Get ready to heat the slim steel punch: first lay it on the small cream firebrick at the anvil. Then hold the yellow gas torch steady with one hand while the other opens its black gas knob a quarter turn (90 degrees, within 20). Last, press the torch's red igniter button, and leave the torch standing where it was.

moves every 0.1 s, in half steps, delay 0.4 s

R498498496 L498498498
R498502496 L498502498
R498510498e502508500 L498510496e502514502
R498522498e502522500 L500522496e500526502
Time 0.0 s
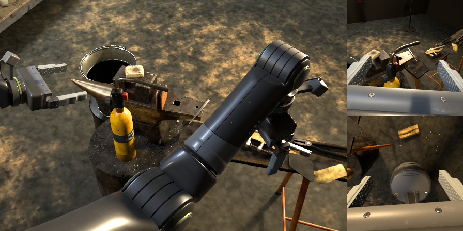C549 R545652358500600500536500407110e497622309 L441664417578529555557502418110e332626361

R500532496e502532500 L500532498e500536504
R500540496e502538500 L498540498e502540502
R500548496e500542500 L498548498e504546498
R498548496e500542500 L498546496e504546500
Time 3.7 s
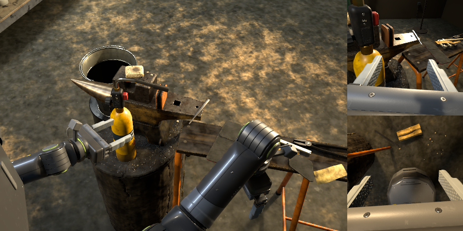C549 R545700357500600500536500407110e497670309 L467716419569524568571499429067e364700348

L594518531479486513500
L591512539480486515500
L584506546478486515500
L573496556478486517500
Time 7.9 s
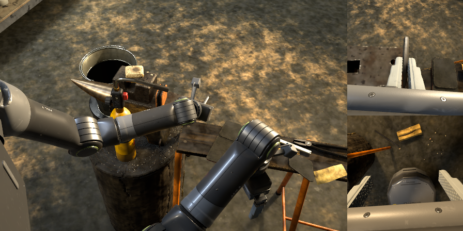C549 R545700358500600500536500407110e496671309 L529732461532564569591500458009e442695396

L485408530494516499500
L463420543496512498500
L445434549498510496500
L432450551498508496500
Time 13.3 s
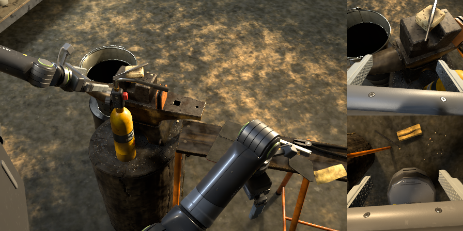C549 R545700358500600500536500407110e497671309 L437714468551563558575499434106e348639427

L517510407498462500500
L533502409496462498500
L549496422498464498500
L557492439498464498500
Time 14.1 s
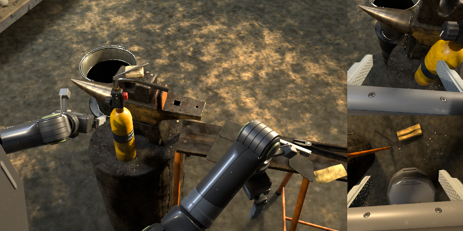C549 R545700357500600500536500407110e497671309 L436721435513563577599498485106e359697374

L566522496500464500500
L561526501500464500500
L549526504502466502500
L535522506502468504500
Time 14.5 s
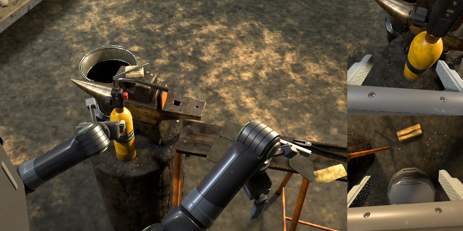C549 R545700358500600500536500407110e496670309 L451722429491565576599498513106e392710360

L519520508500474502500
L507514509500482500500
L498508504500492500500
hold
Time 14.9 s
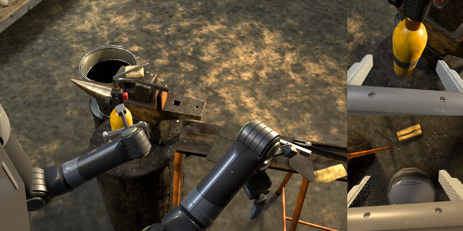C549 R545700358500600500536500407110e496671309 L465728429470564571592499540106e414710365

hold
hold
L492512513
L480528531
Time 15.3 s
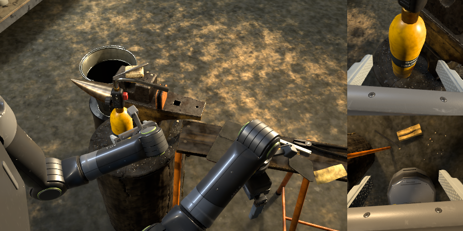C549 R545700358500600500536500407110e496671309 L468732431459563566585500553106e421709371

L469540544
L468546548
L473538540
L479526529500500500460
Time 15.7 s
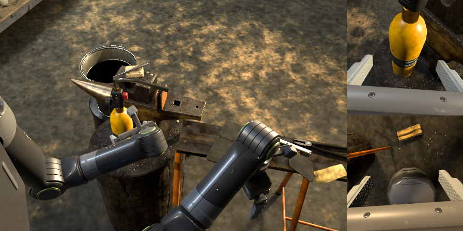C549 R545700357500600500536500407110e496671309 L467733432459563566585500552106e421709372

L486518520500500500460
L490514513500500500460
L493506507
hold
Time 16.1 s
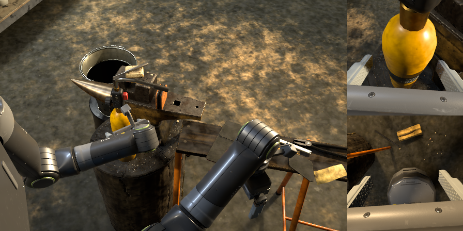C549 R545700358500600500536500407110e496671309 L461743442459563566585500552106e414708379

L500496498502500500460
L500496496502500500460
L498498496500500500460
L498498496500500500490
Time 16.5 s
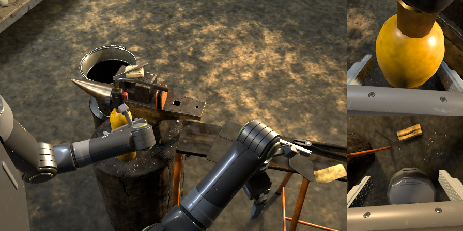C549 R545700358500600500536500407110e496671309 L458746446459563566585500553099e413708382

L498498496500500500490
L498498496500500500490
hold
R498498498502500500460 L500494496
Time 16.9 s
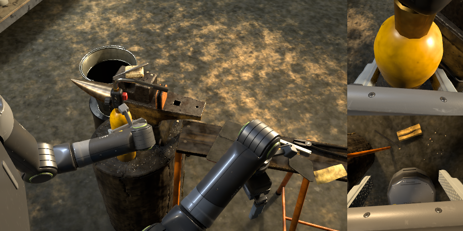C549 R545700358500600500536500407110e496671309 L458746446459562567585500553072e413708382

R498498498504500502460 L500476496500502500500
R498496500507500505460 L503456494498506500500
R496492500509500507500 L511442495500518498500
R496490500511498509460 L519440488500528498500
R496488502513498510460 L520446485498534500500
R495486505515500510470 L521454487498536500500
R495486505516500512500 L521458487498536500500
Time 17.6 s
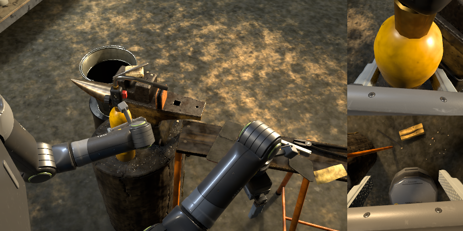C549 R545700358498600502536503407104e497671308 L459743446460564566586501551072e412708382

R495484505518498512500 L521454487500534500500
R494482503518498512500 L522452485500534500500
R492480501516500514500 L522452483500536502500
R490476503516498514500 L522452481500536500500
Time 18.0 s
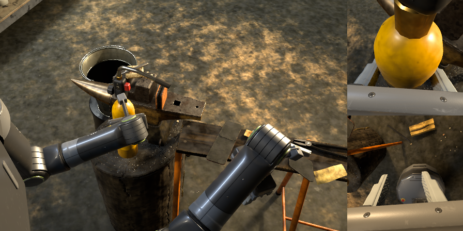C549 R545698360491599512536514408047e500671306 L463733443478566572596502528072e407709379

R492476503516498512500 L522452481500536500500
R492474501516498512500 L524452481502536500500
R490472501516500514500 L525452477502536500500
R490470499516500514500 L527450473500536498500
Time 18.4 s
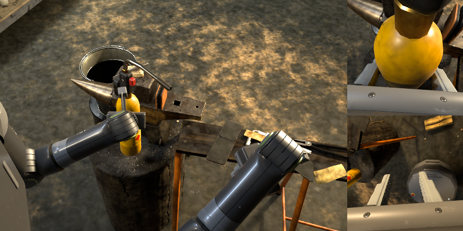C549 R544695361481595524535529411046e503670303 L468724441497567574600504501072e403709378

R488470499516498514500 L529450472500536498500
R488468499516498514500 L529452470502536498500
R486466500516498514500 L528454468502536498500
R486464498514498514500 L530454464500536498500
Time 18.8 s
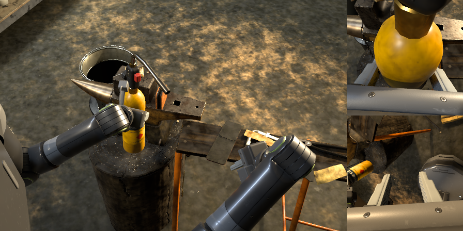C549 R542689363471589534532543415046e507669300 L474715437517568571596505473072e400709379

R485462496514498514500 L529456460498536496500
R483460496514496514500 L529456458498536496500
R483458496514496514500 L529456456500536498500
R483456494514498514500 L531458454500534496500
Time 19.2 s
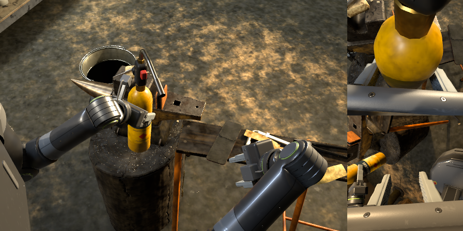C549 R540683363461581544528556422046e509669297 L480706431536568563585504447072e399708383

R481454494514498516500 L528458452498534496500
R479454494514496516500 L526458449498536496500
R479452492512494515500 L524460447498536498500
R477450493512494517500 L524458445496536497500
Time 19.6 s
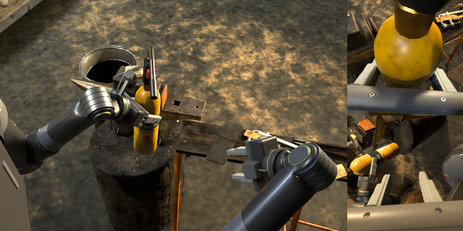C549 R537674363452572551523566428046e512668295 L487698422552569550567503426072e401706388

R477450493512494517500 L522458445496536497500
R477450491512494517500 L517458444496536498500
R474448489512492517500 L515458442496536498500
R474446487510492515500 L513456440496536497500
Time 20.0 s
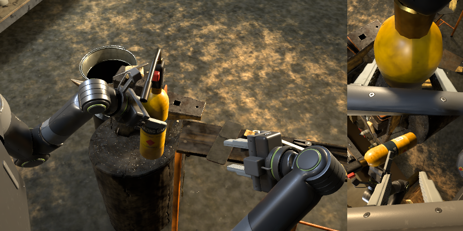C549 R533664363443560556516575436046e514667293 L493691412564569533545500411072e406705393

R472446487510492515500 L511456440496536497500
R472446485510490515500 L507454439496536497500
R472446485510490515500 L505454439496536498500
R472444483510490517500 L503452439496536498500
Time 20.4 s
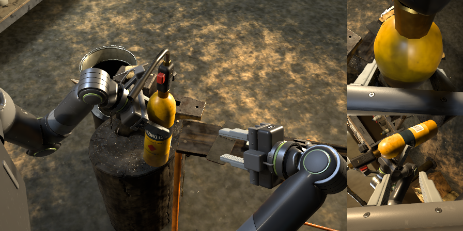C549 R528653362433547557509582443046e515666292 L497684400571570511518497402072e412701400

R472444483510488517500 L501450439496536497500
R472444481508488515500 L497450438496536497500
R469444480508488513500 L495448438496536497500
R469446478508486513500 L491446439494536497500
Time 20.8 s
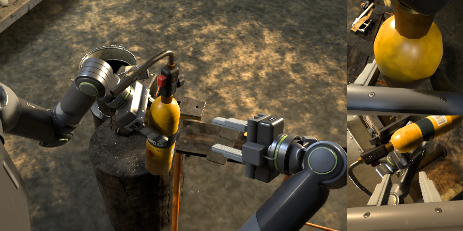C549 R523642359425535555503586450046e517664291 L499675388571569489491494401072e421697405

R469446478506486515500 L489444439493536495500
R469448478506486515500 L485444441495536495500
R471448475506486513500 L481444442495536495500
R471448473505484511500 L479442442495536495500
